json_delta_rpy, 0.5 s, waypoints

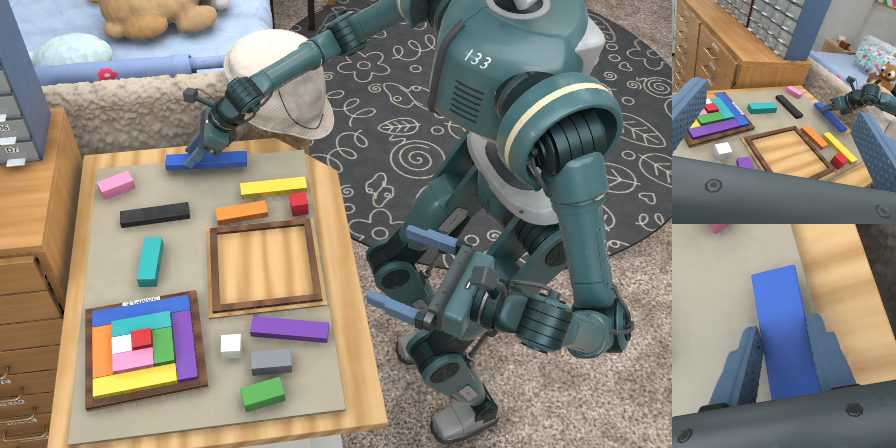R 563 -329 49, 61 -16 -78, -25 -97 0, 34. L 361 330 373, 66 -75 -7, -74 -67 10, 110. Base. Camera 638 885 1163, -21 -62 -75, -95 32 0

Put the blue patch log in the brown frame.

{"right": {"position": {"x": -16.7, "y": 60.3, "z": 38.4}, "rotation": {"roll": 0.1, "pitch": 0.1, "yaw": 17.4}, "grip": 0.00}, "left": {"position": {"x": -0.1, "y": 0.0, "z": 0.0}}, "base": {"forward": -0.2, "left": 0.1, "turn_left": 0.0}}
